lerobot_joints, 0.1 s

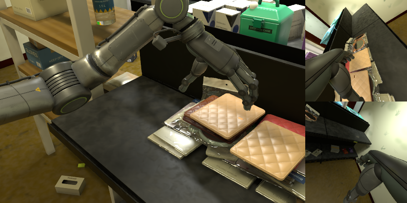R joints 48 72 116 74 -108 38, 568 -451 340, 0 0 -100, 100 0 0, 114, tips 18 -13 147, 25 124 148, 5 125 149, -15 125 145, -33 123 122. L joints 51 58 70 63 -93 -28, 733 584 219, 1 11 -99, -90 44 4, 114, tips 18 30 137, 25 -136 141, 5 -137 141, -15 -137 137, -34 -134 114. Torso joints 782. Camera 631 -45 629, -7 83 -55, 100 4 -7
{"right_j1.pos": 48.4, "right_j2.pos": 71.5, "right_j3.pos": 115.9, "right_j4.pos": 74.4, "right_j5.pos": -108.2, "right_j6.pos": 38.2, "right_grip.pos": 100, "right_thumb_x.pos": 17.7, "right_thumb_y.pos": -12.6, "right_thumb_z.pos": 147.0, "right_index_x.pos": 25.1, "right_index_y.pos": 124.1, "right_index_z.pos": 148.4, "right_middle_x.pos": 4.7, "right_middle_y.pos": 124.6, "right_middle_z.pos": 149.1, "right_ring_x.pos": -14.9, "right_ring_y.pos": 125.1, "right_ring_z.pos": 144.7, "right_little_x.pos": -33.4, "right_little_y.pos": 122.9, "right_little_z.pos": 122.4, "left_j1.pos": 50.6, "left_j2.pos": 57.6, "left_j3.pos": 69.5, "left_j4.pos": 62.6, "left_j5.pos": -93.0, "left_j6.pos": -27.7, "left_grip.pos": 100, "left_thumb_x.pos": 18.2, "left_thumb_y.pos": 29.8, "left_thumb_z.pos": 137.0, "left_index_x.pos": 24.9, "left_index_y.pos": -136.0, "left_index_z.pos": 140.9, "left_middle_x.pos": 4.8, "left_middle_y.pos": -137.2, "left_middle_z.pos": 141.1, "left_ring_x.pos": -14.9, "left_ring_y.pos": -137.4, "left_ring_z.pos": 137.2, "left_little_x.pos": -33.5, "left_little_y.pos": -134.5, "left_little_z.pos": 114.3, "t1.pos": 781.5}

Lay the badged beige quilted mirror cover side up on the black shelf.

{"right_j1.pos": 48.4, "right_j2.pos": 71.5, "right_j3.pos": 115.9, "right_j4.pos": 74.4, "right_j5.pos": -108.2, "right_j6.pos": 38.2, "right_grip.pos": 100, "right_thumb_x.pos": 17.7, "right_thumb_y.pos": -12.6, "right_thumb_z.pos": 147.0, "right_index_x.pos": 25.1, "right_index_y.pos": 124.1, "right_index_z.pos": 148.4, "right_middle_x.pos": 4.7, "right_middle_y.pos": 124.6, "right_middle_z.pos": 149.1, "right_ring_x.pos": -14.9, "right_ring_y.pos": 125.1, "right_ring_z.pos": 144.7, "right_little_x.pos": -33.4, "right_little_y.pos": 122.9, "right_little_z.pos": 122.4, "left_j1.pos": 53.5, "left_j2.pos": 56.0, "left_j3.pos": 54.6, "left_j4.pos": 63.5, "left_j5.pos": -90.0, "left_j6.pos": -50.6, "left_grip.pos": 100, "left_thumb_x.pos": 18.1, "left_thumb_y.pos": 21.8, "left_thumb_z.pos": 141.0, "left_index_x.pos": 24.8, "left_index_y.pos": -133.0, "left_index_z.pos": 141.9, "left_middle_x.pos": 4.7, "left_middle_y.pos": -136.2, "left_middle_z.pos": 141.1, "left_ring_x.pos": -15.0, "left_ring_y.pos": -137.6, "left_ring_z.pos": 137.5, "left_little_x.pos": -33.5, "left_little_y.pos": -134.5, "left_little_z.pos": 114.5, "t1.pos": 781.6}
